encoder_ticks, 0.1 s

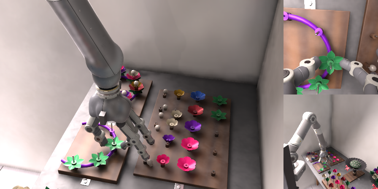R joints 38 31 9 126 -20 26 22, 435 -212 854, 2 -2 -100, 70 -72 3, 38, tips 0 -32 176, 30 100 174, 0 29 178, -30 99 175. Torso joints 776. Base. Camera 125 -850 1565, 43 67 -61, 84 -54 0
2475,2397,2151,3483,1825,2341,2293,38,0,-32,176,30,100,174,0,29,178,-30,99,175,776,0,0,2048

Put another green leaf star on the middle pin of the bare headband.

2474,2398,2151,3484,1825,2339,2294,23,0,-28,175,30,100,175,0,23,176,-30,98,175,776,0,0,2048
